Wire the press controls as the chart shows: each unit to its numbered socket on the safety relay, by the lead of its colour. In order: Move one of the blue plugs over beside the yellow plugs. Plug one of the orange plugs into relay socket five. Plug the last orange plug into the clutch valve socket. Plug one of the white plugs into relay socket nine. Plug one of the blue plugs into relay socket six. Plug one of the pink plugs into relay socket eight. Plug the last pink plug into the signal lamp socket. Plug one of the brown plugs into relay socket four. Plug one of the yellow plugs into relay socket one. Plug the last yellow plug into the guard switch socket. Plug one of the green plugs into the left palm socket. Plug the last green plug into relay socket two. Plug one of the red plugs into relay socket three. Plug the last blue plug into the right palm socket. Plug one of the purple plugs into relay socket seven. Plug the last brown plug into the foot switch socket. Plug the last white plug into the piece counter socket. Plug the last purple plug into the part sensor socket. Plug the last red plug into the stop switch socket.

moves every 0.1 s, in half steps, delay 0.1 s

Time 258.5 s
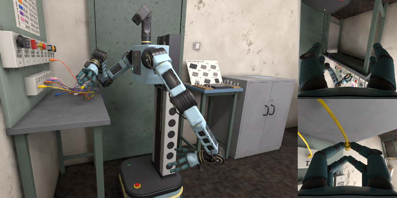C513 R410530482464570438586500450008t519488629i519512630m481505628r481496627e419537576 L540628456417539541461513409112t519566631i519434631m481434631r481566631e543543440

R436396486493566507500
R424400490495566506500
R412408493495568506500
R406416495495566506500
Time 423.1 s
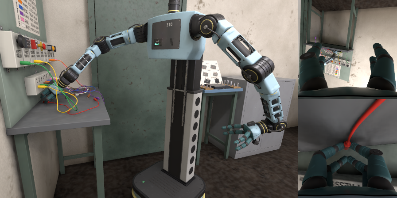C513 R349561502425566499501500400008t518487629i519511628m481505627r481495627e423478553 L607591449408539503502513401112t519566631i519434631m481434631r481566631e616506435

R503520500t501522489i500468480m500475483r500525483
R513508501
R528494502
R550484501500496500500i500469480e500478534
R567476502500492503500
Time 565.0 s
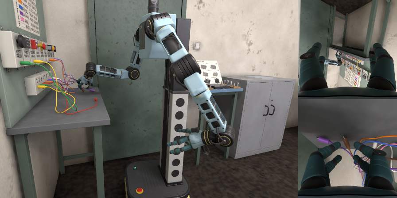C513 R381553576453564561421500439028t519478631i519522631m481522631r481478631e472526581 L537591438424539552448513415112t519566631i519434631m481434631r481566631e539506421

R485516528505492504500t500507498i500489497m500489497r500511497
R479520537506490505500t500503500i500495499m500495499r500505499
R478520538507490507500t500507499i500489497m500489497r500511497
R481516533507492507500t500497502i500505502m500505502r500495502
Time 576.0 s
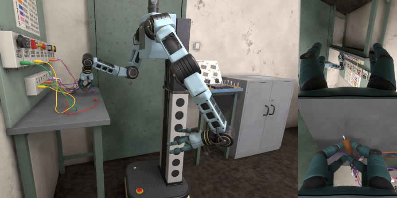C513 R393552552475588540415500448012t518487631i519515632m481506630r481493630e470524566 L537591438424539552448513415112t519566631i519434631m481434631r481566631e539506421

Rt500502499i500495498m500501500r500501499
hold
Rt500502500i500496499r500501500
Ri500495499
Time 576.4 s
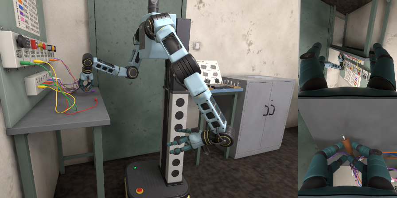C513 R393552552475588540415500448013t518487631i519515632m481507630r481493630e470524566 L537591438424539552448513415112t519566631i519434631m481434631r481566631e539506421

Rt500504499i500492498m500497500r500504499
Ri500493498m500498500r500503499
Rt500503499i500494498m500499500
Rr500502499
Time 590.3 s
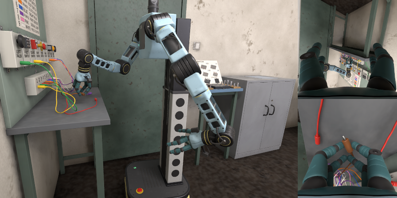C513 R403550505477595522430499428013t518486631i519516632m481507631r481492631e456514556 L537591438424539552448513415112t519566631i519434631m481434631r481566631e539506421

hold
hold
hold
hold
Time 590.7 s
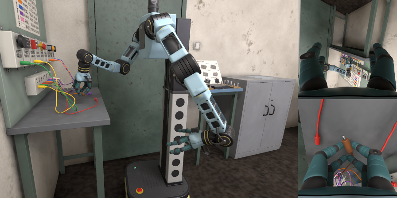C513 R403550505477595521430499429013t518486631i519516632m481507631r481492631e456514556 L537591438424539552448513415112t519566631i519434631m481434631r481566631e539506421

hold
hold
hold
hold
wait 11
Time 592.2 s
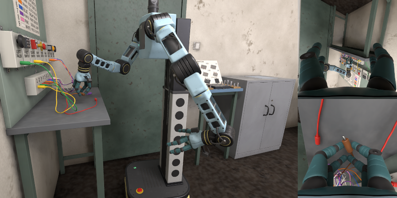C513 R403550505477595521430499429013t518486631i519516632m481507631r481492631e456514556 L537591438424539552448513415112t519566631i519434631m481434631r481566631e539506421

hold
hold
hold
hold
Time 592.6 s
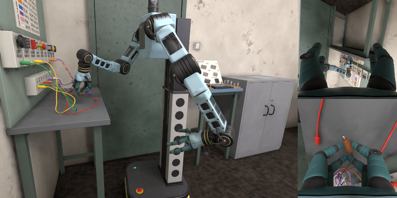C513 R403550505477595521430499429013t518486631i519516632m481507631r481492631e456514556 L537591438424539552448513415112t519566631i519434631m481434631r481566631e539506421

hold
hold
hold
hold
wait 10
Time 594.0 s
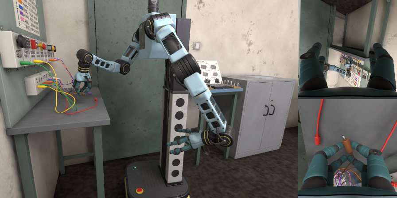C513 R403550505477595521430499429013t518486631i519516632m481507631r481492631e456514556 L537591438424539552448513415112t519566631i519434631m481434631r481566631e539506421

hold
hold
hold
hold
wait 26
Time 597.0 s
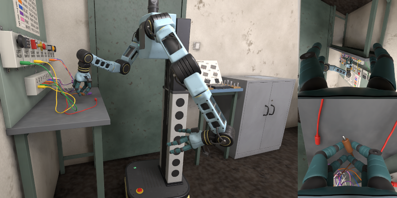C513 R403550505477595521430499429013t518486631i519516632m481507631r481492631e456514556 L537591438424539552448513415112t519566631i519434631m481434631r481566631e539506421

hold
hold
hold
hold
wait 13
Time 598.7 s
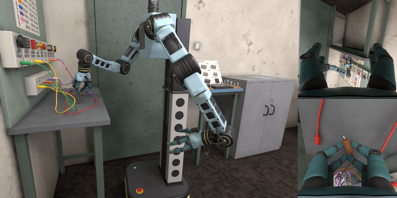C513 R403550505477595521430499429013t518486631i519516632m481507631r481492631e456514556 L537591438424539552448513415112t519566631i519434631m481434631r481566631e539506421

hold
R504516492495512496500e497496495
R507532485490524493500e493492490
R509542481488532489500e490490490
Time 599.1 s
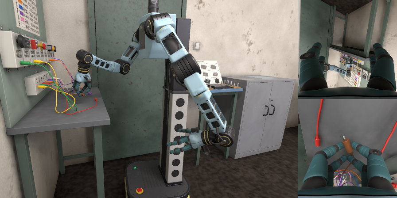C513 R403553504481596521426499433013t518486631i519516632m481507631r481492631e455513555 L537591438424539552448513415112t519566631i519434631m481434631r481566631e539506421

R507542483486532490500e491490491
R508536487489524491500e497494495
R506530491491514494500e499498496
R505526494493508497500e499500498
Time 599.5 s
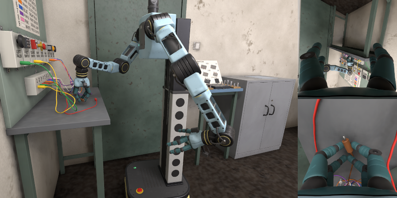C513 R404559501489598517416500445013t518486631i519516632m481507631r481492631e454512554 L537591438424539552448513415112t519566631i519434631m481434631r481566631e539506421

R504524495494506499500e498500501
R504516495494504499500
hold
R503502500
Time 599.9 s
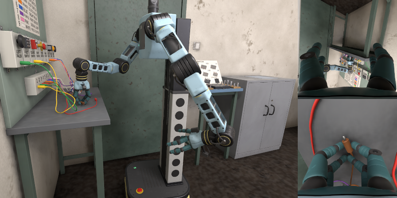C513 R405563500490598515414499449013t518486631i519515632m481507631r481492631e454512554 L537591438424539552448513415112t519566631i519434631m481434631r481566631e539506421

R501502502500500500500
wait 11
Rt501500500i500498499m500503501r500498500
Rt501495500i500503499m500510501r500492500
Rt501490500i500508499m500516501r500485500
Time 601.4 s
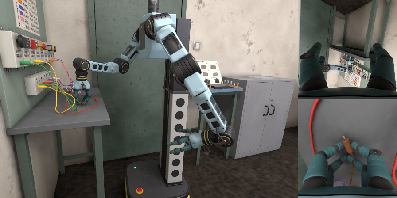C513 R405563500490598515414499449013t518486631i519515632m481507631r481492631e454512554 L537591438424539552448513415112t519566631i519434631m481434631r481566631e539506421

Rt500489500i500509499m500517500r500485500
Rt500489500i500508500m500516500
Rt500491500i500506499m500512499
Rt500493501i500503500m500509500
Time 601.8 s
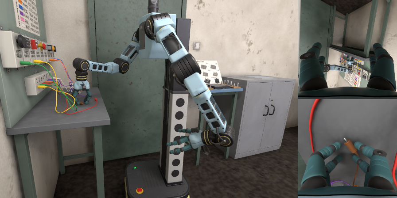C513 R405563500490598515414499449030t519478631i519524631m481522631r481478631e454512554 L537591438424539552448513415112t519566631i519434631m481434631r481566631e539506421

Rm500506500
Rm500504500
Ri500499500m500502500
R504490502504496502500i500498500m500501500
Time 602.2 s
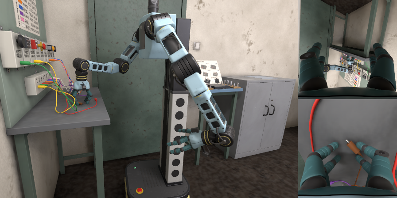C513 R405563500491598515414499449039t519473631i519528631m481529631r481475631e454511554 L537591438424539552448513415112t519566631i519434631m481434631r481566631e539506421

R507472503506490505500m500500501
R508456504510482507500t500501500i500497500m500499501
R509448509514476512500t500503500m500499501
R508442519518464519500i500497499m500498500
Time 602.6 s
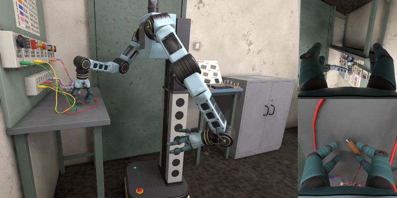C513 R406559500487598517417499445039t519471632i519527631m481528631r481475631e454512555 L537591438424539552448513415112t519566631i519434631m481434631r481566631e539506421

R510438532521448527500
R511436544525438532500t500501500m500499500
R513436550527434535500i500499500m500499500
R511438551527432535500
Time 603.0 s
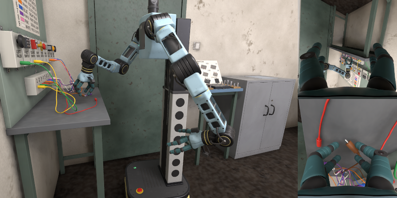C513 R406548504467592521436495423034t519474632i519524631m481526631r481475631e453514562 L537591438424539552448513415112t519566631i519434631m481434631r481566631e539506421

R511444551526430533500
R508452553520428528500
R505460555512426521500e477480627
R502466558505422514500
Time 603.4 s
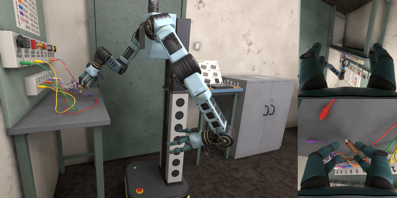C513 R407538513441580513475497403034t519474632i519524631m481524631r481475631e449514579 L537591438424539552448513415112t519566631i519434631m481434631r481566631e539506421

R497472558502420510500
R497474558501418509500i500500501
R497476558501418509500i500501500
R499478547500436507500
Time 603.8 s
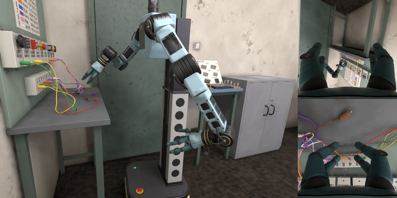C513 R406532522436575484523499403033t519475632i519524631m481525631r481475631e447508605 L537591438424539552448513415112t519566631i519434631m481434631r481566631e539506421

R501486529499464506500
hold
R501500502500496500500
R500500500
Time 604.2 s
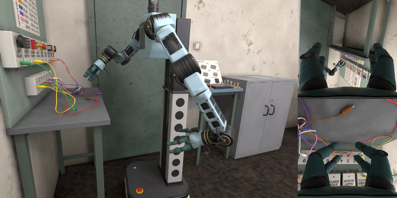C513 R406530527440573466549500413034t519475632i519525631m481525631r481475631e450499621 L538591438424539552448512415112t519566631i519434631m481434631r481566631e539506421

hold
hold
B500500506
B500499521
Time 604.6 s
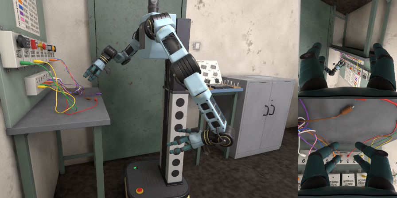C513 R406530527440573466550500413034t519475632i519525631m481525631r481475631e450499621 L537591438424539552448513415112t519566631i519434631m481434631r481566631e539506421

B499499539
B499499549
B500499548
B500499537
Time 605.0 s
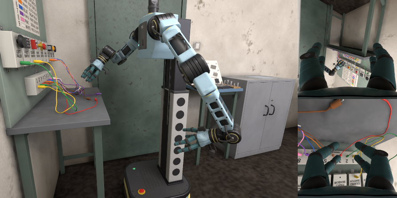C513 R407530516444573460558500419034t519475632i519525631m481525631r481475631e441499614 L547591440419539544457513411112t519566631i519434631m481434631r481566631e550506424

B500499519
hold
hold
hold
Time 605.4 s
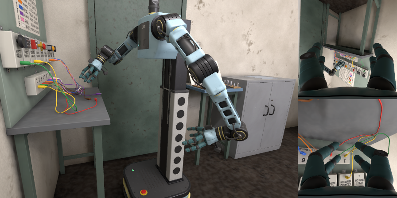C513 R408530508447573457564500423034t519475632i519525631m481525631r481475631e435499608 L553591443416539538464513408112t519566631i519434631m481434631r481566631e557506427

hold
R500504510508472497500t500502500i500498500m500498500r500502500
R498506521517444493500t500505499i500495499m500494499r500506499
R494508529522426489500t500501500i500499500m500499500r500501500
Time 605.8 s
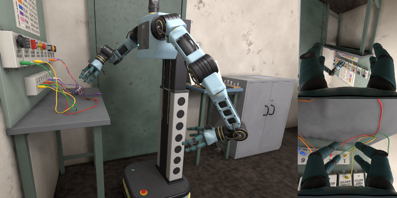C513 R408530509449574455567501426034t519475631i519525631m481525631r481475631e435498609 L552591443416539538463513408112t519566631i519434631m481434631r481566631e556506427

R492506530521422488500t500501500i500499500
R492508530521422488500t500499500m500501500
R492510527521420488500r500499500
R494514526520420491500
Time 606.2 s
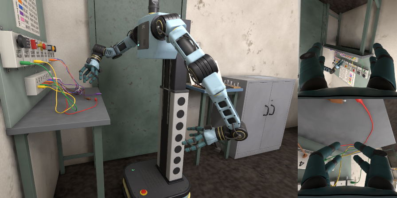C513 R408532513477583449593504464030t519477631i519523631m481523631r481477631e433487617 L552591443416539538463512408112t519566631i519434631m481434631r481566631e556506427

R494520526521418495500
R495526528520418501500
R495532528520418503500
R495538528519418506500
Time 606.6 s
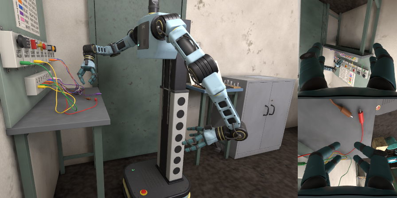C513 R407536518504590456599502513030t519477631i519523631m481523631r481477631e430484615 L552591443416539538463513408112t519566631i519434631m481434631r481566631e556506427

R497540527517420507500
R497542524515426507500
R498544521513438505500
R499548516508456504500
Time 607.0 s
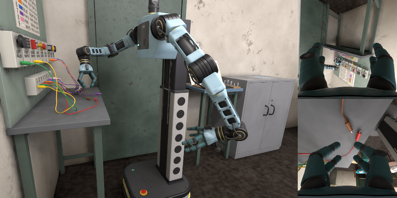C513 R407543523520594471581501559030t519477631i519523631m481523631r481477631e427486609 L552591443416539538463513408112t519566631i519434631m481434631r481566631e556506427

R501550512505474504500
R502536506
R501518504
hold
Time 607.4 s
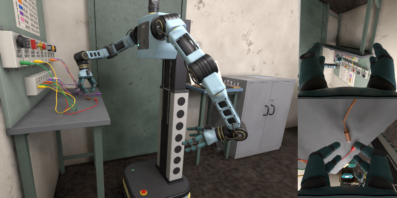C513 R406551525523595480567500574030t519477631i519523631m481523631r481477631e426488605 L552591443416539538463513408112t519566631i519434631m481434631r481566631e556506427

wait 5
R503498500
hold
hold
hold
R503520500500496500500t500503499i500497499m500497499r500504499
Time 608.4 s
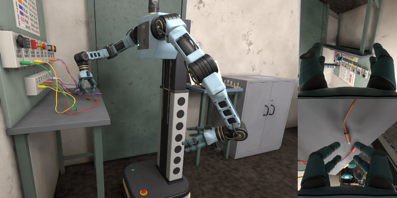C513 R407552525523595480567500574030t519477631i519523631m481523631r481477631e426488605 L552591443416539538463513408112t519566631i519434631m481434631r481566631e556506427

R504538499500492500500t500509497i500487496m500487496r500514496
R506546498500492500500t500504499i500494499m500494499r500506499
R504540499500494500500t500509497i500486495m500485495r500515495
R503532500t500496502i500506502m500506502r500494502
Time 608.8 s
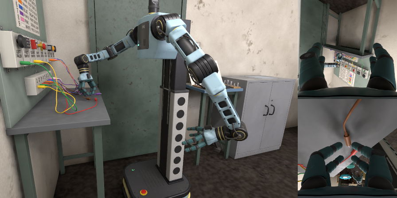C513 R407557525524595481565499576016t519483629i519515629m481515629r481485629e426490603 L552591443416539538463513408112t519566631i519434631m481434631r481566631e556506427

R501526502498498501500
R502516503
Ri500505502m500505502
hold
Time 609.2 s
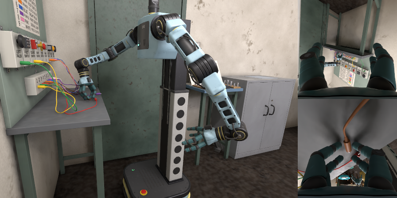C513 R407562525524595480563500578023t519480631i519519630m481519630r481481630e427492602 L552591443416539538463513408112t519566631i519434631m481434631r481566631e556506427

hold
Ri500502501
Rt500504500i500497501m500495500r500505500
hold
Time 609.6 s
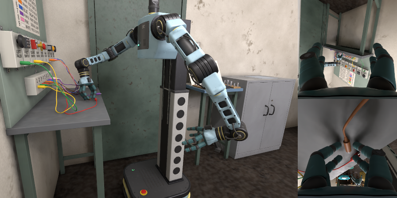C513 R407562525524595480563500578024t519480631i519520631m481521631r481479631e427492603 L552591443416539538463513408112t519566631i519434631m481434631r481566631e556506427

R500504503t500505500i500496500m500495500
Rt500505500i500495500m500495500r500505500
R498506501t500504500i500495500m500496500r500505500
hold
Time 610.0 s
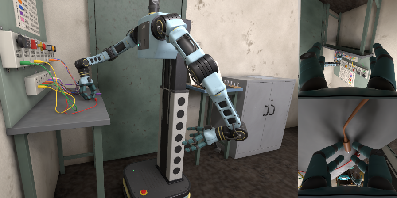C513 R408562525524595481563500578018t519484631i519518631m481515631r481484631e427492602 L553591443416539538463512408112t519566631i519434631m481434631r481566631e556506427

Rt500502500i500495500m500498500r500502500
R497508500t500501500i500498500
R497506500499502498500t500509496i500485494m500486494r500514494
R492496496497516500500t500513495i500478491m500480491r500520491
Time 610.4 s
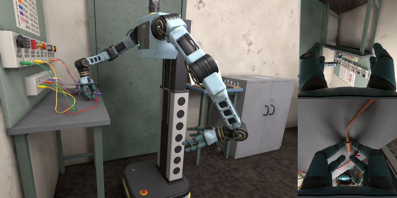C513 R408562525524595481563500577014t519487631i519518631m481512631r481488631e427492602 L553591443416539538463512408112t519566631i519434631m481434631r481566631e556506427

R489484491497534500500t500511495i500480492m500483492r500517492
R485480489498556501500i500483493m500489494r500511494
R485484489500572500500t500505498i500490497m500495498r500504498
R484492487498580501500t500503499i500493498m500498499r500502499
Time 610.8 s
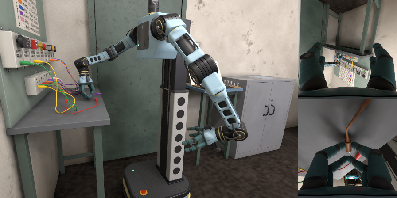C513 R405560524520595477576500565009t519490630i519515630m481506629r481495628e427492604 L552591443416539538464513408112t519566631i519434631m481434631r481566631e556506427

R482496488498584501500i500492497m500497499
R479498488498584501500t500505499i500491497r500504499e507502510
R479500491499584498500t500506498i500490496m500495498r500505498e505502507
R477500492497584500500m500494498r500506498
